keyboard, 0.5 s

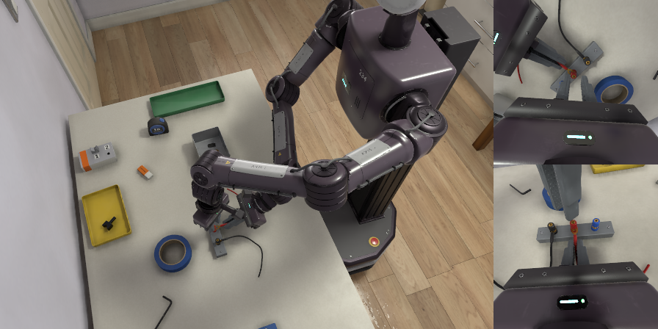R -84 1171 515, -78 57 -26, -31 0 95, 5. L -122 1115 492, -2 100 -2, -54 -3 -84, 21. Base. Camera 1199, -2 85 53, 100 2 0

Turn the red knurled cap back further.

R> d9 r26 w4 e1 x5 L> d38 r44 s67 k8 e17 j6
